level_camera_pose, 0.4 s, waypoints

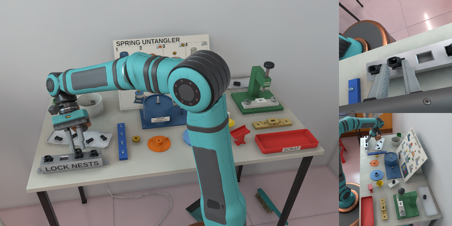R -309 698 737, 26 74 -62, -96 20 -17, 23. Base. Camera 771, 0 60 80, 100 0 0
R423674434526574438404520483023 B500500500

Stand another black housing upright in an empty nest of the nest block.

R423676434527574438404521483017
